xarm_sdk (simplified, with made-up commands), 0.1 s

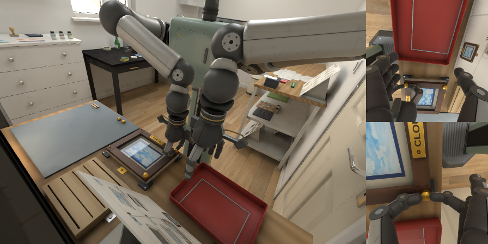R 371 132 36, -10 -1 -99, -99 -1 10, 12, tips 0 -18 128, 23 82 144, 0 12 130, -23 84 143. L 443 273 143, 1 -1 -100, 100 1 1, 105, tips 0 62 145, 23 -60 147, 0 -61 146, -23 -60 147. Base. Camera 763 404 498, -69 -46 -56, -60 79 11
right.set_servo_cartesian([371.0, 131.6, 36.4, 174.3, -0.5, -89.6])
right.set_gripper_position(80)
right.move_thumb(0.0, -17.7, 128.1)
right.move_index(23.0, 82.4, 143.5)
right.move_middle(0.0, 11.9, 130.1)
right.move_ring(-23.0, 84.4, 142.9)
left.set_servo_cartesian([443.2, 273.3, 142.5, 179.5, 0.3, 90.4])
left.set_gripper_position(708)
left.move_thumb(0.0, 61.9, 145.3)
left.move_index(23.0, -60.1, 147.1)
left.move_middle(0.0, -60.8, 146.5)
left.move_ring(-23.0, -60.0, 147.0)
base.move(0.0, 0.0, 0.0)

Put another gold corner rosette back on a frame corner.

right.set_servo_cartesian([370.8, 131.5, 37.8, 174.2, -0.5, -89.5])
right.set_gripper_position(0)
right.move_thumb(0.0, -10.8, 124.4)
right.move_index(23.0, 82.0, 143.7)
right.move_middle(0.0, 1.1, 124.4)
right.move_ring(-23.0, 86.4, 141.4)
left.set_servo_cartesian([443.0, 273.1, 143.0, 179.4, 0.3, 90.4])
left.set_gripper_position(709)
left.move_thumb(0.0, 62.3, 145.2)
left.move_index(23.0, -60.4, 147.0)
left.move_middle(0.0, -60.7, 147.2)
left.move_ring(-23.0, -60.4, 146.9)
base.move(0.0, -0.1, 0.0)
